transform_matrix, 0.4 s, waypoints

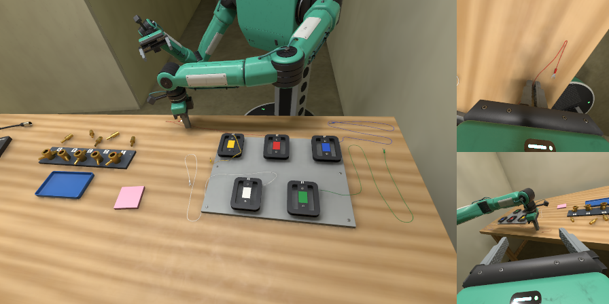R 574 -230 185, 39 91 -16, 90 -41 -14, 110. L 690 61 12, 0 1 -100, -65 -76 0, 6. Camera 1005 723 586, -40 -55 -74, -71 70 -13
right matrix: 0.194 0.900 0.390 0.574 0.085 -0.412 0.907 -0.230 0.977 -0.143 -0.156 0.185; gripper: 0.110
left matrix: 0.757 -0.653 -0.002 0.690 -0.653 -0.757 0.008 0.061 -0.007 -0.005 -1.000 0.012; gripper: 0.006

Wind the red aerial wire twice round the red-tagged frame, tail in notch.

right matrix: 0.195 0.900 0.390 0.574 0.084 -0.411 0.908 -0.230 0.977 -0.144 -0.156 0.184
left matrix: 0.763 -0.647 0.000 0.699 -0.647 -0.763 -0.001 0.045 0.001 0.001 -1.000 0.009; gripper: 0.008
